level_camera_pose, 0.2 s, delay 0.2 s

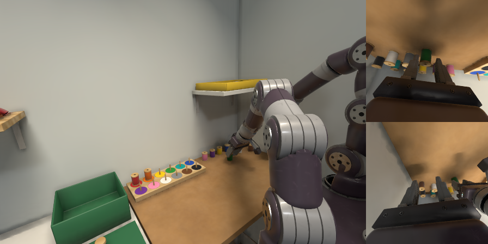R 415 312 781, -19 94 29, -82 1 -57, 44. L 231 396 812, -25 83 50, -90 -1 -44, 41. Base. Camera 1246, -2 25 97, 100 7 0
R604578445481594529418501443044 L558599453475583550410499456041 B500500500

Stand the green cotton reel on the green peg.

L556603456475583550410500456041
